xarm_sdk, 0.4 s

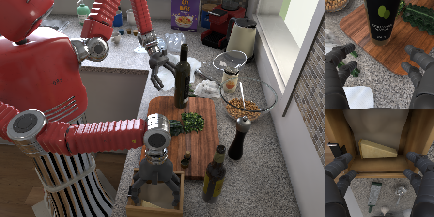R 609 113 98, 13 -12 -98, 68 73 0, 96, tips 18 -57 147, 18 56 147, -18 55 147, -18 -55 147. L 181 523 97, 76 -4 -65, -5 -100 0, 88, tips 18 52 147, 18 -52 146, -18 -52 146, -18 52 147. Camera 955 -147 820, -59 48 -65, 63 78 1
right.set_servo_cartesian([609.0, 113.4, 98.3, 179.9, 10.1, 136.8])
right.set_gripper_position(649)
right.move_thumb(18.5, -56.8, 146.7)
right.move_index(18.4, 55.6, 147.2)
right.move_middle(-18.4, 55.5, 147.0)
right.move_ring(-18.4, -55.5, 147.0)
left.set_servo_cartesian([181.3, 522.9, 96.5, -179.9, -49.2, -3.1])
left.set_gripper_position(592)
left.move_thumb(18.3, 52.2, 146.7)
left.move_index(18.4, -51.7, 146.3)
left.move_middle(-18.4, -52.1, 146.5)
left.move_ring(-18.4, 52.0, 146.8)

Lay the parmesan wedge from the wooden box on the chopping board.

right.set_servo_cartesian([609.2, 113.8, 86.9, 179.9, 10.1, 136.3])
right.set_gripper_position(671)
right.move_thumb(18.5, -57.6, 146.5)
right.move_index(18.4, 58.2, 146.9)
right.move_middle(-18.4, 58.1, 146.7)
right.move_ring(-18.4, -58.1, 146.7)
left.set_servo_cartesian([181.4, 522.9, 96.4, -179.9, -49.2, -3.0])
left.set_gripper_position(595)
left.move_thumb(18.8, 52.5, 145.9)
left.move_index(18.4, -51.4, 146.2)
left.move_middle(-18.4, -51.8, 146.5)
left.move_ring(-18.4, 51.6, 146.8)
